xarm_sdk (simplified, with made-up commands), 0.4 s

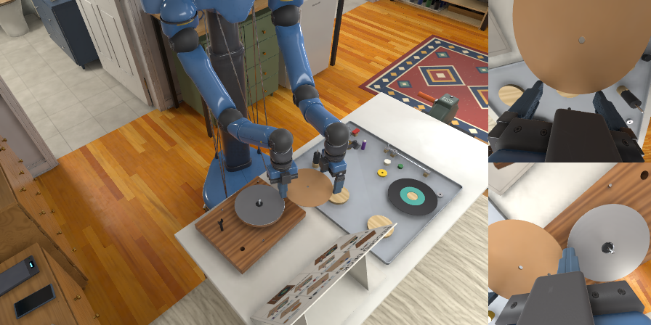R 686 -68 127, 17 -3 -99, -10 -100 1, 0. L 696 116 125, 0 2 -100, -100 8 0, 94. Base. Camera 1370 -402 1109, -65 19 -73, 35 94 -6
right.set_servo_cartesian([686.0, -67.6, 127.1, 179.2, -9.9, -5.5])
right.set_gripper_position(0)
left.set_servo_cartesian([696.2, 115.6, 125.0, -180.0, 1.1, -94.5])
left.set_gripper_position(850)
base.move(0.0, 0.0, 0.0)

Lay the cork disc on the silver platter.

right.set_servo_cartesian([688.6, -150.1, 146.8, 180.0, -9.9, 3.4])
left.set_servo_cartesian([674.0, 19.2, 145.3, -179.8, 0.0, -86.3])
base.move(-0.1, -0.2, 0.0)
